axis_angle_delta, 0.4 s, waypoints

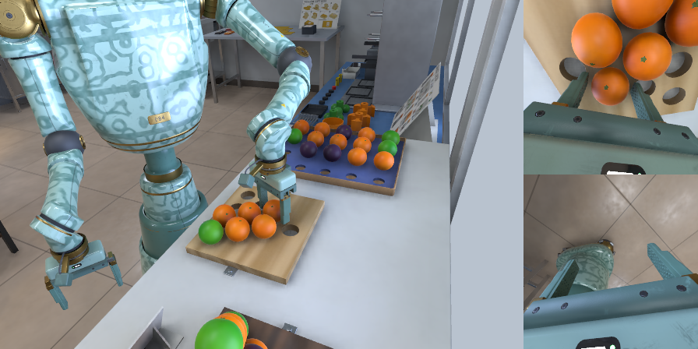R 360 -283 767, 0 0 -100, 0 -100 0, 110. L 475 152 888, 0 1 -100, -99 -15 0, 68. Base. Camera 1024 -159 1385, -75 39 -53, 49 87 -6

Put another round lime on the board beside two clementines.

left position: -1.9 2.7 5.4; rotation: -0.03 0.00 1.00 9.7
base: 0.0 0.0 0.0
